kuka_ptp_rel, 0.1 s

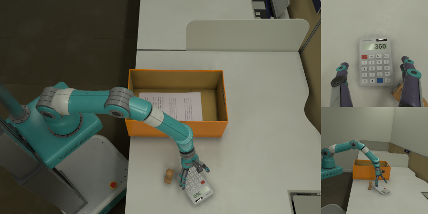R joints 57 62 69 -56 41 160, 296 -536 65, -15 -53 -84, -97 23 3, 106, tips 0 -64 122, 10 62 123, -10 62 123. Torso joints 528. Camera -31 -682 1247, 34 35 -87, 72 -70 -1

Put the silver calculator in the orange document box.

; hold
